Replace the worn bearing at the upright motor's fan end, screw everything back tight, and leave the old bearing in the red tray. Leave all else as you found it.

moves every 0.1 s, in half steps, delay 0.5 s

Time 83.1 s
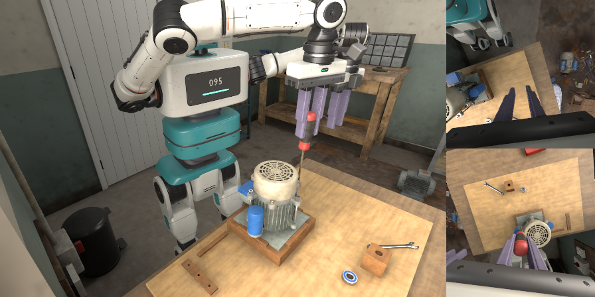C529 R552570395500600500418500443029e477508393 L589585440500600500582500557030e604533512

R500502500500396500500
R500502500500396500500
R500502500500396500500
R500502500500396500500e500510493
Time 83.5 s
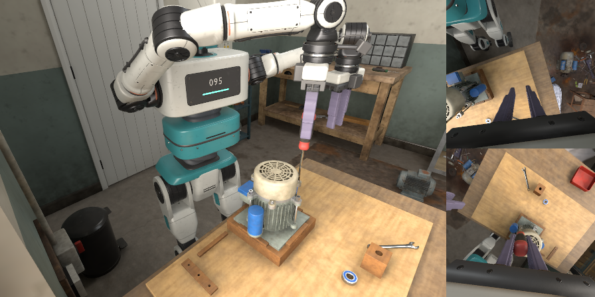C529 R552570395500600500484500401029e477511390 L589585440500600500582500557030e604533512

R500502500500396500500
R498502499500398500500
R498502499500398500500
R498502499500396500500
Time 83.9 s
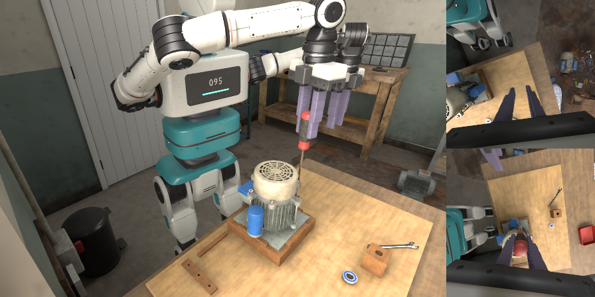C529 R552570396500600500559500420029e478515388 L589585440500600500582500557030e604533512

R498502499500396500500
R498502499500396500500
R500502497500396500500
R500502497500398500500
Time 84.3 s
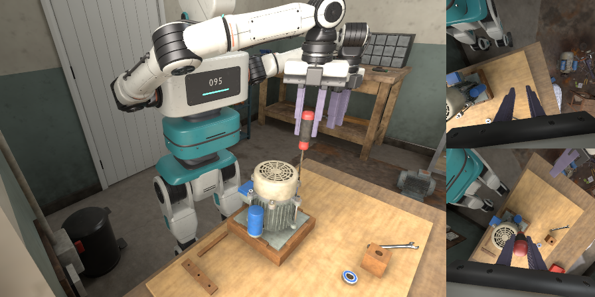C529 R551570396500600500599500486029e478518386 L589585440500600500582500557030e604533512

R501502498500398500500e501506498
R501502498500404500500
R500502500500440500500
hold
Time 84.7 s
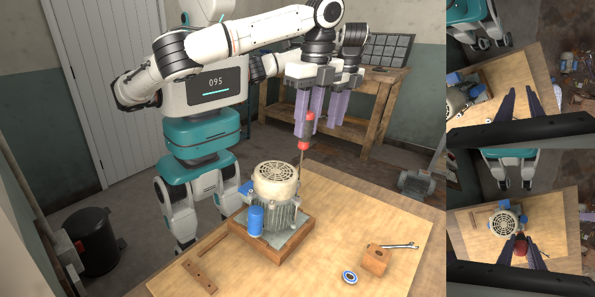C529 R551570396500600500579500561029e479521385 L589585440500600500582500557030e604533512

hold
R500504500500500500500
hold
R501502498
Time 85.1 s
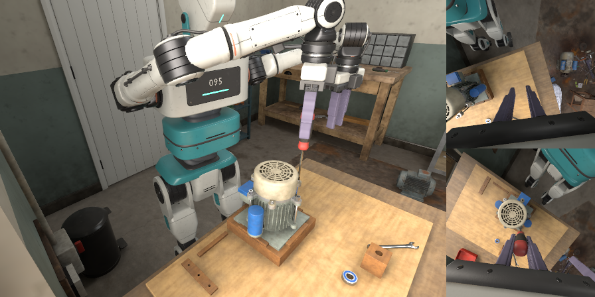C529 R551570395500600500527500596029e479522384 L589585440500600500582500557030e604533512

R501496498
R500490500500508500500
R502490501498544499500
R500496503500584500500
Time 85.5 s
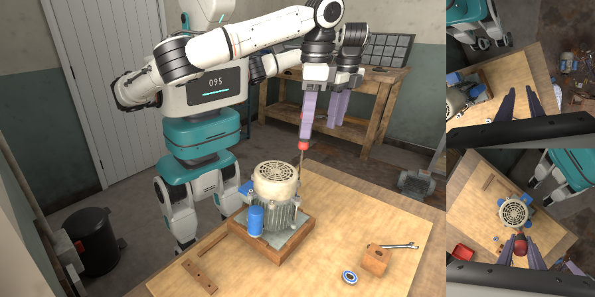C529 R551570395500600500525500597029e479522384 L589585440500600500582500557030e604533512

R500500503500600500500
R502498501501602498500
R502498501501602498500
R500500500500604500500
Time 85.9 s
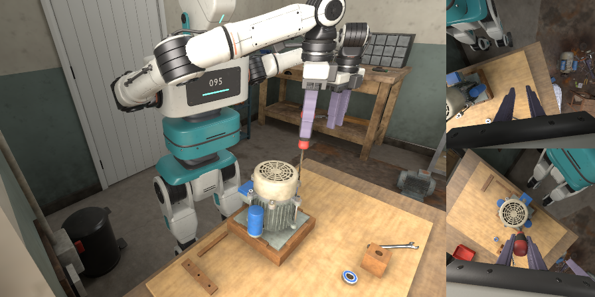C529 R551568395500600500539500592029e479521385 L589585440500600500582500557030e604533512

R502500501500604500500e496482509
R503498500500604500500
R503498500501604498500
R500500500501602498500
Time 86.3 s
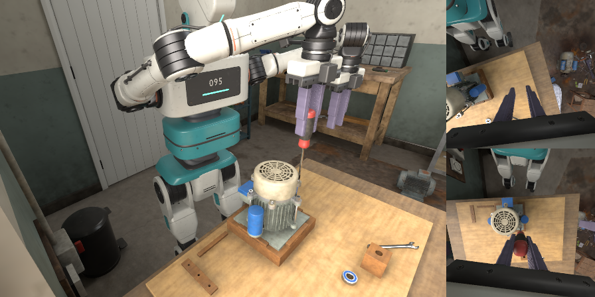C529 R551568396500600500592500538029e479519386 L589585440500600500582500557030e604533512

R501500498500602500500
R501500498500604500500
R501500498500604500500
R500500500500602500500e496482512
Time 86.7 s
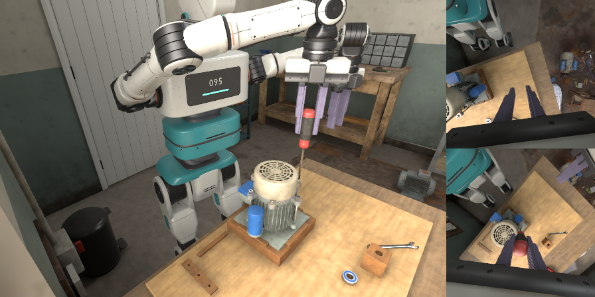C529 R552568396500600500592500460029e478516388 L589585440500600500582500557030e604533512

R501498498500602500500
R501498498500604500500
R501500498500604500500
R500500497500604500500
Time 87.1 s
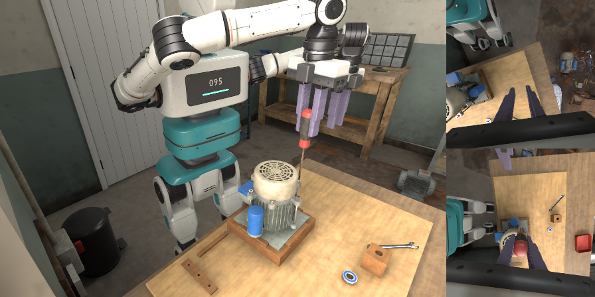C529 R552569395500600500536500407029e478514389 L589585440500600500582500557030e604533512

R498498499500604500500
R498498499498602499500e494480515
R498500499500602500500
R497500500500604500500
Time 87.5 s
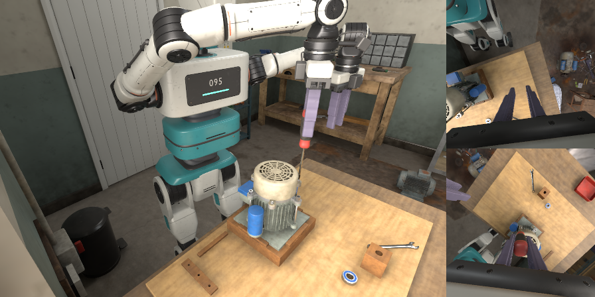C529 R552568395500600500459500409029e478510392 L589585440500600500582500557030e604533512

R497500500500604500500
R497500500500596500500
R500506500500558500500
R500510500500520500500
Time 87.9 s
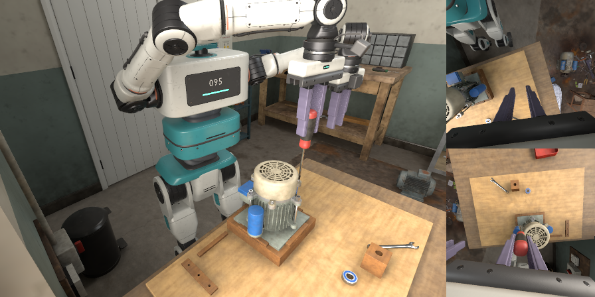C529 R552568395500600500406500465029e477507394 L589585440500600500582500557030e604533512

R500508500
R501504498500492500500
R501502498500456500500
R503502500500416500500e502508490
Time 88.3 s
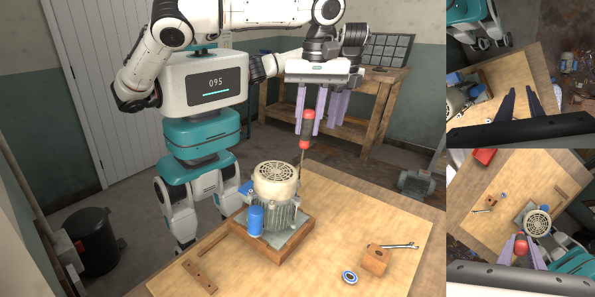C529 R551569395500600500404500529029e476504397 L589585440500600500582500557030e604533512

R503502500500398500500
R502502501500396500500
R502502501500396500500
R502502501500396500500
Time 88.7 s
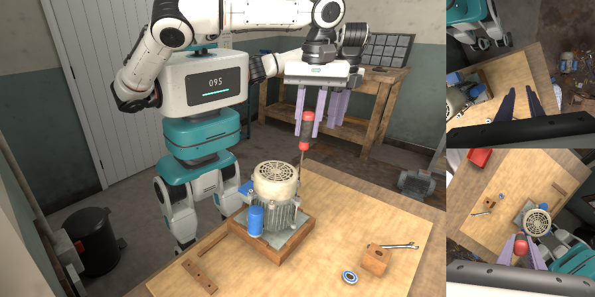C529 R551570395500600500401500517029e476505396 L589585440500600500582500557030e604533512

R500502500501396498500
R500502500501396498500
R500502500500396500500
R502502501500396500500e505514493
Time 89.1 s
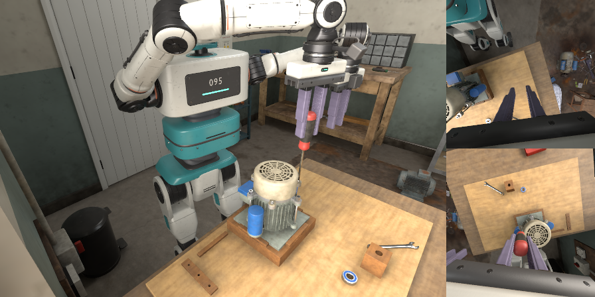C529 R552570395500600500418499442029e477508393 L589585440500600500582500557030e604533512

R502502501500396500500
R500502500500396500500
R500502500500396500500
R500502500500396500500
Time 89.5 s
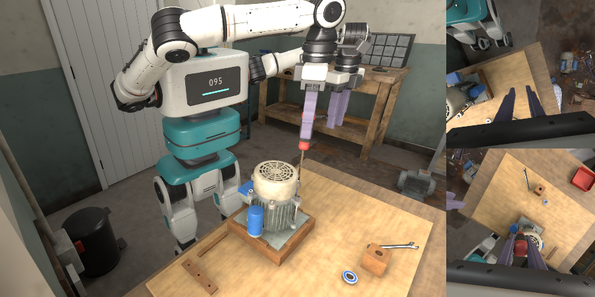C529 R552570395500600500484500401029e477512390 L589585440500600500582500557030e604533512

R500502500500396500500
R498502499500396500500e499510492
R498502499500398500500
R498502499500398500500
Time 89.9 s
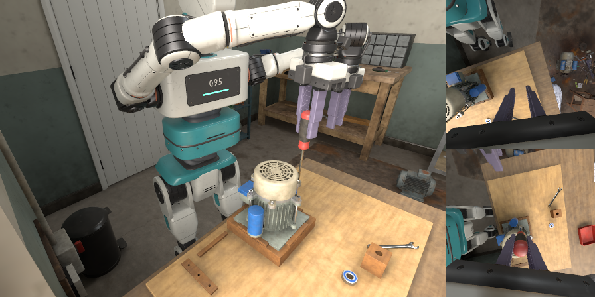C529 R552570396500600500559500420029e478515388 L589585440500600500582500557030e604533512

R498502499500396500500
R498502499500396500500
R500502497500396500500
R500502497500396500500
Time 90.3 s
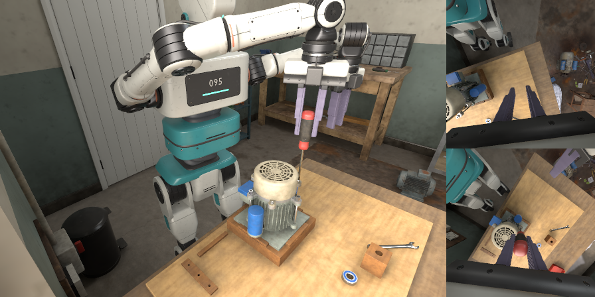C529 R551570396500600500599500486029e479518387 L589585440500600500582500557030e604533512

R501502498500398500500
R501502498500404500500e500504497
R501502498500440500500
hold
